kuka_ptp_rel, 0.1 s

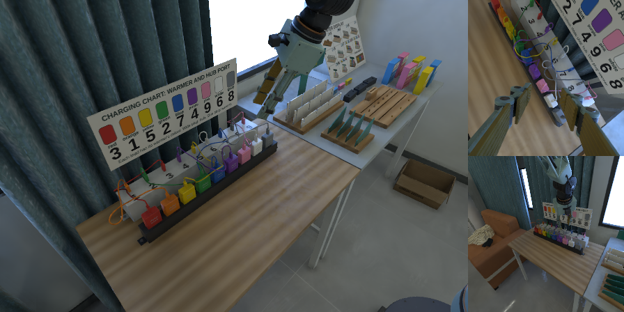R joints -6 26 108 23 26 -67, 844 147 302, 36 21 -91, 78 -61 16, 60. Torso joints 90. Camera 370 715 744, 55 -51 -66, -69 -72 -2

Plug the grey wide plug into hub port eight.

PTP_REL {A1 -1.29, A2 -1.19, A3 3.24, A4 -2.49, A5 -5.49, A6 5.58}
